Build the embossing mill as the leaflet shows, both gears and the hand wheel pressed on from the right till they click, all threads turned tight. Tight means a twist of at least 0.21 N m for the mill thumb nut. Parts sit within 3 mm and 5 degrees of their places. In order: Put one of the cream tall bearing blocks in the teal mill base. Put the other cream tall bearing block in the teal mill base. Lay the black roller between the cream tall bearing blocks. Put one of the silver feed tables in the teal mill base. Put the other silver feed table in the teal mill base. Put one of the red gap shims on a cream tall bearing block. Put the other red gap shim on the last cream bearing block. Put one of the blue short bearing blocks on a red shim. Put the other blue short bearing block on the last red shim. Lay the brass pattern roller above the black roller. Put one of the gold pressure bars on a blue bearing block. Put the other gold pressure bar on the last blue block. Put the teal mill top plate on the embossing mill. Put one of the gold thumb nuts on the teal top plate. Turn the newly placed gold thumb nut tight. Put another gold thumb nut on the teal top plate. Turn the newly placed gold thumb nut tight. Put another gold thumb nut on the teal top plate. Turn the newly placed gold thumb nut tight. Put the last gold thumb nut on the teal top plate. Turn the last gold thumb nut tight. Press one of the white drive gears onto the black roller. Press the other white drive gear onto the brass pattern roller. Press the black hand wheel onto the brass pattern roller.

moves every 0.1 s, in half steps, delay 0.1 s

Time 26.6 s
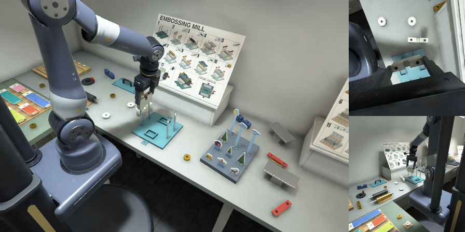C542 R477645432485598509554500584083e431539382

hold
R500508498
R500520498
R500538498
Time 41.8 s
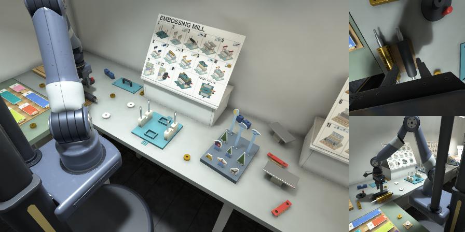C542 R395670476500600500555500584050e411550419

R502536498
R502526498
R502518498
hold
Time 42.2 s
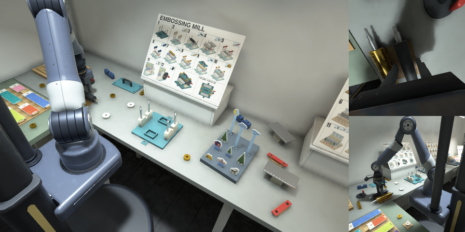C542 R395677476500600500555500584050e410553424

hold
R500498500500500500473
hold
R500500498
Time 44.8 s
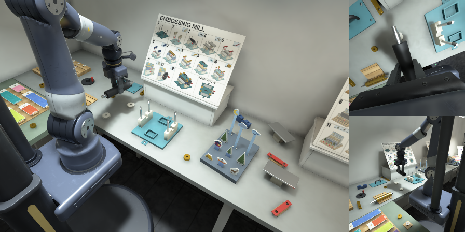C542 R447647447500600500569500427034e425539381

R584488452500584498500
R589490449498584498500
R595492449498582500500
R602498444500582500500
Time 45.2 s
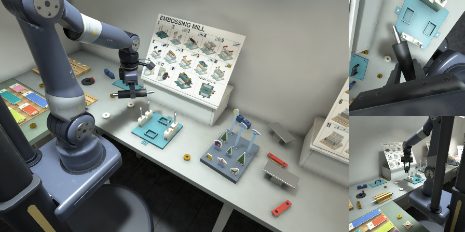C542 R466645437501600500512500401034e425539379

R607506441500580498500
R591522448498564498500
R567538463498546500500
R539560480500526500500
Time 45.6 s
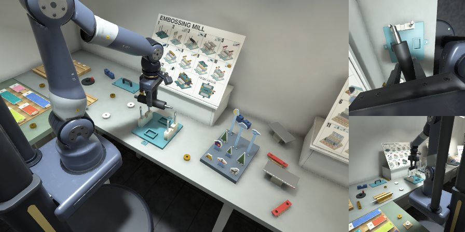C542 R487647425500600500457500410034e432539382

R516574493500510498500
R502564498
R500542500
R500518500500500500500
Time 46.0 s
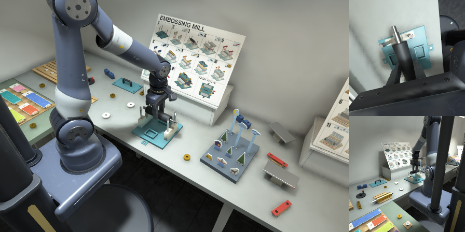C542 R492661422501600500446500416034e442542389

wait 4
R500498500
hold
R498498500
R498498500
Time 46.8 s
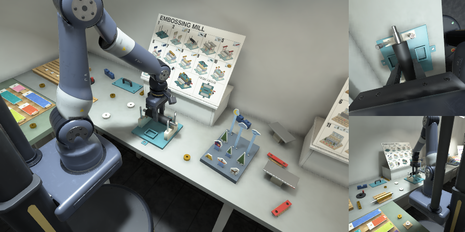C542 R492664422501600500446500416034e444542390

hold
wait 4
R500500500
R498504500
R498506502
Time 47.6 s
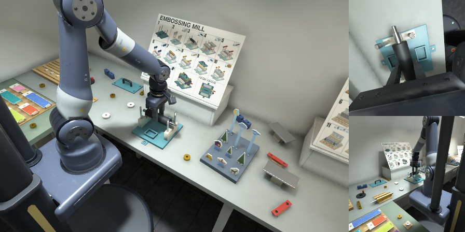C542 R492664422501600500446500416034e444542390

R498508500
R498508500
R500508500
R500508500
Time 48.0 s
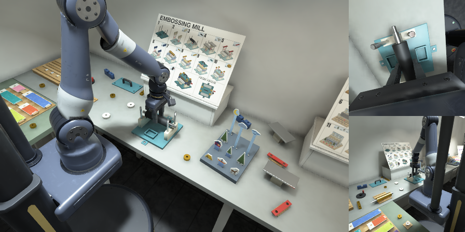C542 R491667423501600500446500416034e446543391

R500508498
R500506498
R500506500
R500508500
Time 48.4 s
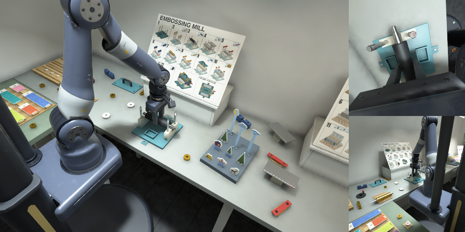C542 R491669423500600500446500416034e447543392

R498508498
R498508498
R500506500
R500504500
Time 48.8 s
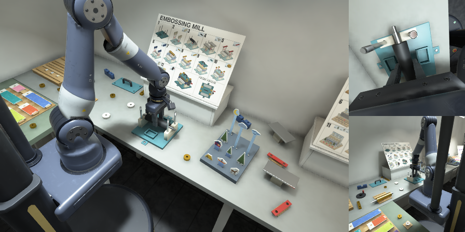C542 R491671422500600500446500416034e449544394

hold
hold
R500500500500500500510
hold
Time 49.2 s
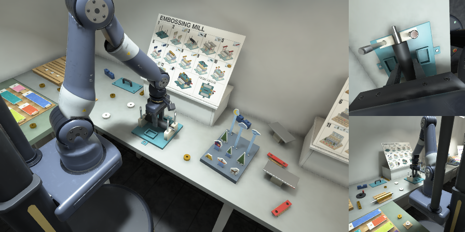C542 R491672423501600500446500416034e450544394

hold
hold
hold
hold
R500486498
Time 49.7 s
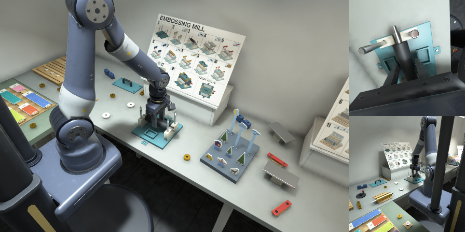C542 R491672423500600500446500416044e450544394

R500468498
R500442498
R503420495
R521414480500502502500
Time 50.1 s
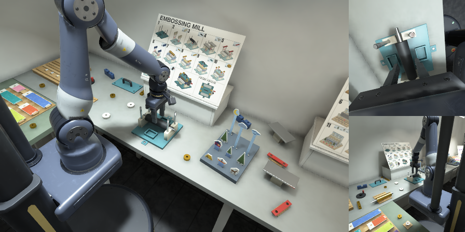C542 R492663422501600500446500416044e445542391

R543420462500506502527
R563440444500508500500
R581458429500508500500
R590478421500508500500
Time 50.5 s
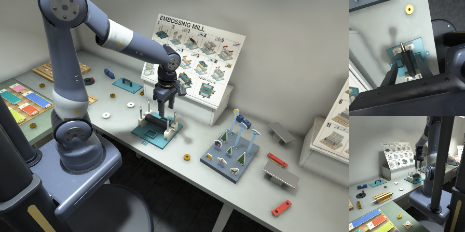C542 R502647413500600500442500418058e438540383

R590494421498510500500
R581512429498508500500
R565526442498506500500
R542532464
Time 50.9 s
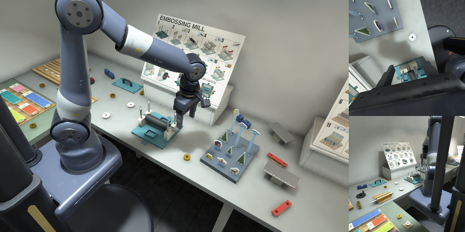C542 R520647397500600500437500422071e449542382

R518530483
R505518495
hold
hold
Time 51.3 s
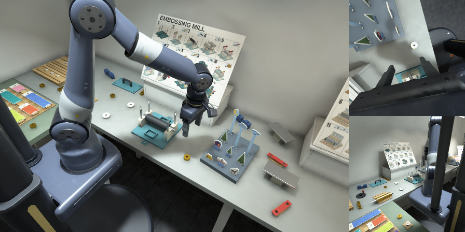C542 R525652394500600499436499423071e456545381

hold
B500497500
B500490500
B499478500
B499467500
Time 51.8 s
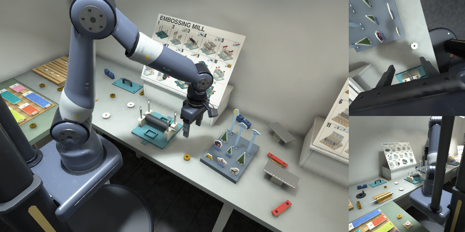C542 R526652393500600499437499423071e457545381

B499457499
B498449499
B498443500
B498438500
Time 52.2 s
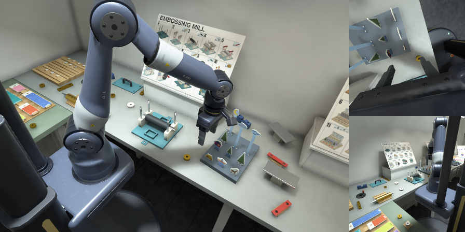C542 R541652382500600499436499423071e472545370

B498436499
B498436499
B498437499
B498441499
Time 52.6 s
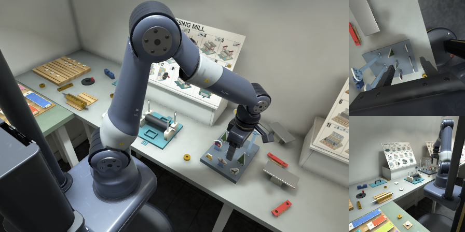C542 R564652366500600499436499423071e495545354

B498446500
B498455500
B499465499
B499475499
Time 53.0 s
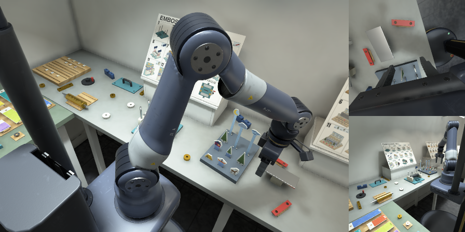C542 R584652352500600499436499423071e515545341

B500485500
hold
hold
hold
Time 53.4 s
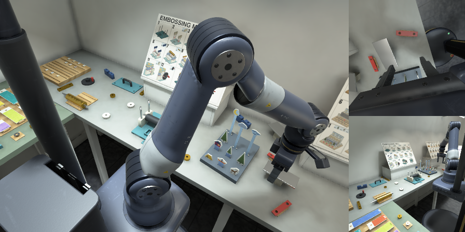C542 R590652348500600499436499423071e521545336

hold
R509502506
R522504513
R542510525
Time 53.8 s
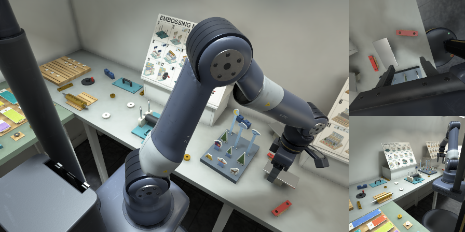C542 R590652349500600499436499423071e521545337

R556518534
R561528538
R556534533
R535532520502500498500
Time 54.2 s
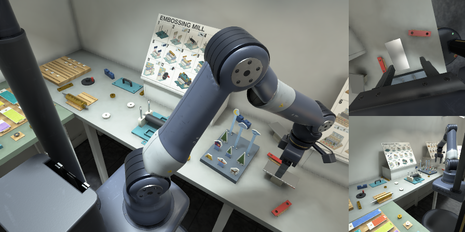C542 R601656356500600499436499423071e532550341

R514526509
R503512503
hold
hold
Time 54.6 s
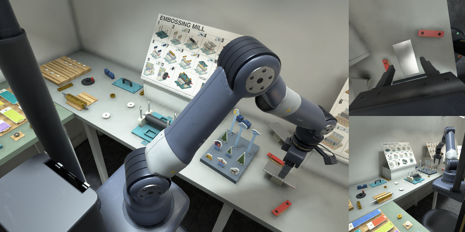C542 R606662359500600500436500423071e538554343

hold
R498500500
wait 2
R500506500
R498516500
R498528502
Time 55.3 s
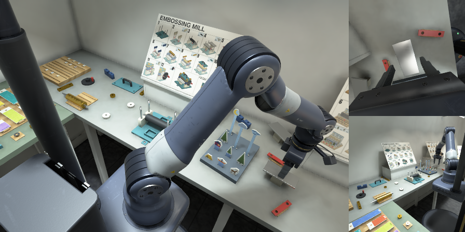C542 R606662359500600500436500423071e538555343

R498534502
R498530500
R498520500
hold
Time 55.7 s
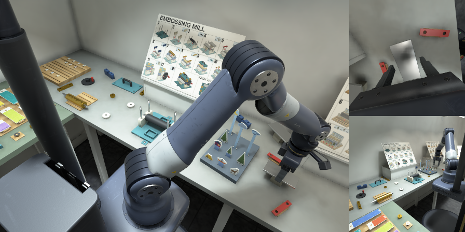C542 R606669359500600500436500423071e541557344

R498502500
R498500500500500500473
hold
hold
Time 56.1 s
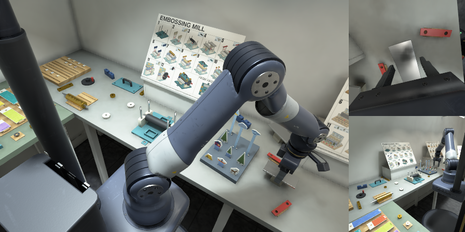C542 R606670359500600500436500423071e542557344

hold
hold
hold
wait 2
R500482500
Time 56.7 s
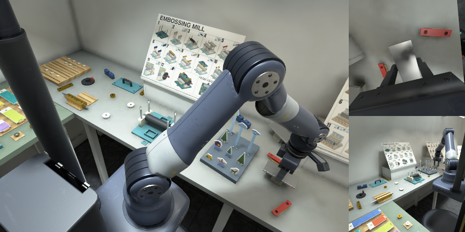C542 R606670359500600500436500423055e542557344

R498464500
R496436499
R489412502
R461404510500498500500
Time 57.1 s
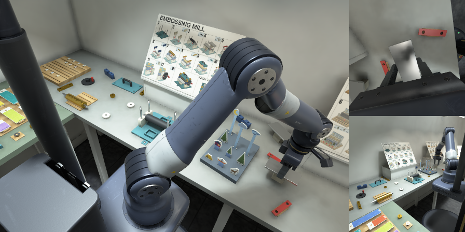C542 R606663359500600500436500423055e538555343

R428410521
R405426531500498500500
R394438539500496500500
R386450545
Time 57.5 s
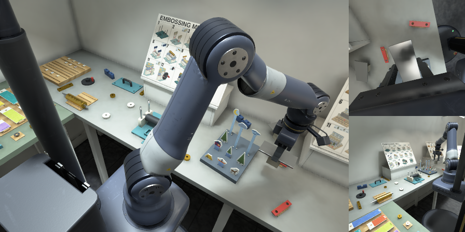C542 R592644363501600500437500422055e520545341

R385460549500496502500
R386466555
R387472560502496500500
R390478564502496500500
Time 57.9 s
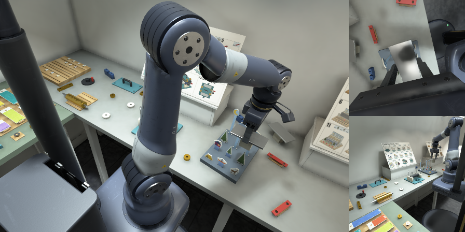C542 R567635374501600499439500421055e500539337

R389480568502496502500
R392484573502496502500
R394488576500496502500
R397492578500496502500
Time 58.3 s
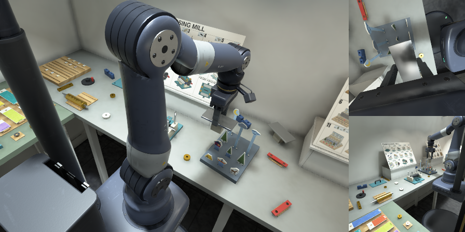C542 R543630389501600500442501419055e489539332

R400496583502496502500
R403500590502496502500
R405504592
R408508595502498502500
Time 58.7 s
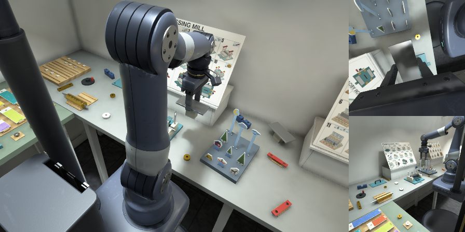C542 R521629407501600500444500417055e490539335

R414516596502496500500
R425528590
R438542579
R463560549
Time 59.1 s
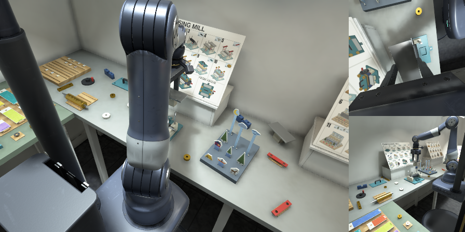C542 R503633427501600500446500416055e491541350

R485576521
R499590506
R502594500
R500572498
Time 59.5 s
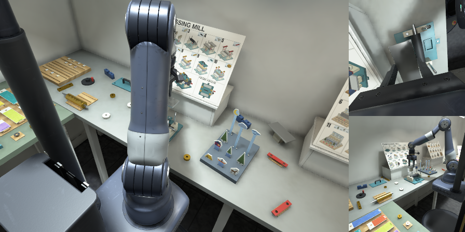C542 R498650434501600500446501416055e491544363

R500542498
R500518498
hold
hold
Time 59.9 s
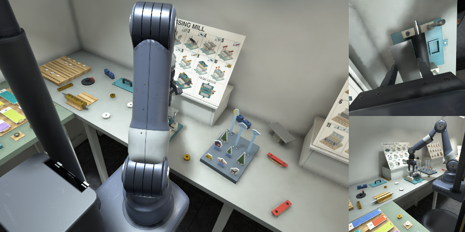C542 R498661434501600500446501416055e491547369

hold
hold
R502498498
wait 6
R501502496500500502500
R501506496
R500508498
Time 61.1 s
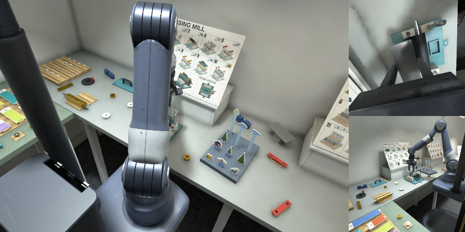C542 R498662434500600500446500416055e492547369

R500508498
R500508498
R502506498
R502502498
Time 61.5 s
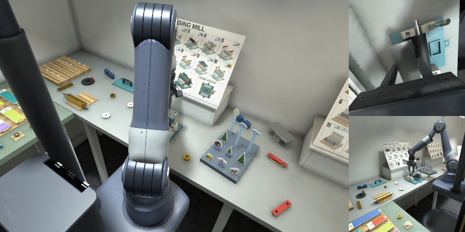C542 R498664434500600500446500416055e492548371

hold
R500498498
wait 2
R500504498
R500510498
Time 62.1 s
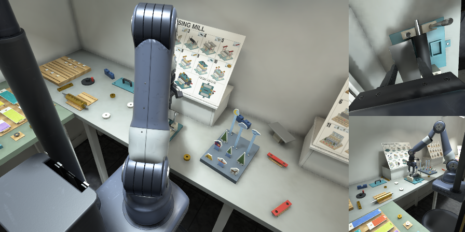C542 R498665434500600500446500416055e492548371

R500510498
R500506498498500500510
R500502498498498500504
hold
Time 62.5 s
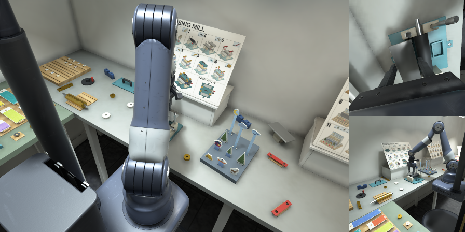C542 R498667434500600499446500416064e492549373

R500500498
hold
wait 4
R502484498
R503464497
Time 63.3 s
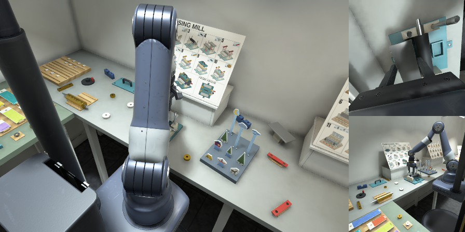C542 R498667434500600499447499415059e492549373

R512436492502492500500
R526416485500480500512
R551410470500466500500
R578418459500456500500
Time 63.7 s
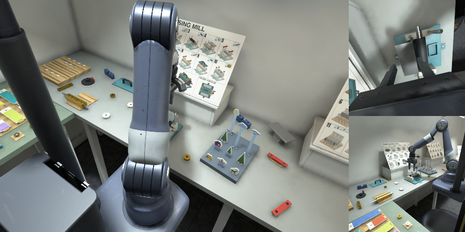C542 R501654432500600500453500412059e492545364

R597430455500448500500
R608442456500442500500
R613458459500438500500
R619468462500432498500
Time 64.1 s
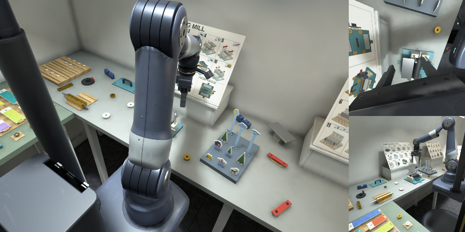C542 R520638424500600500489500401071e495541352

R624478465498428498500
R625486469498428498500
R628496474498426500500
R630504477500424498500
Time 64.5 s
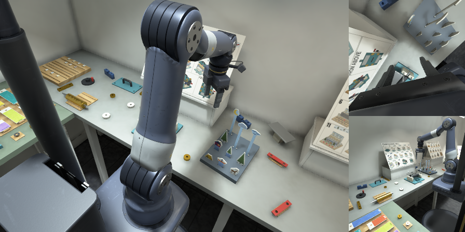C542 R547633416500600500541500409071e502542351

R630512483500424498500
R630518485500424498500
R627526490500426498500
R628532493500428498500
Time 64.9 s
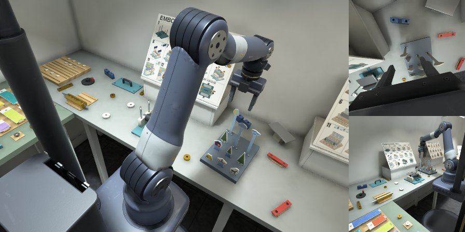C542 R575635412499600500584501446071e517547357

R626540496498432498500
R623548500498436498500
R620556503500440498500
R613560506500446498500
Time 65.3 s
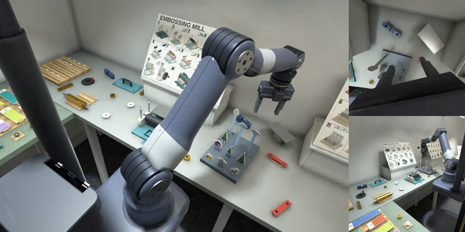C542 R602643411499600500600501495071e536560365

R599566507500454498500
R582568507500464498500
R552558505500476498500
R524542503500486498500
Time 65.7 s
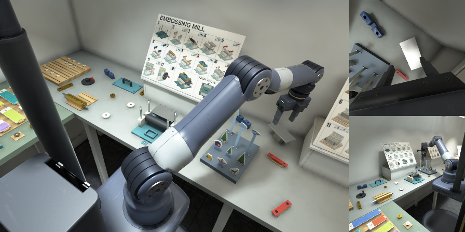C542 R624656413499600499596501529071e553579370

R506520501
hold
hold
hold
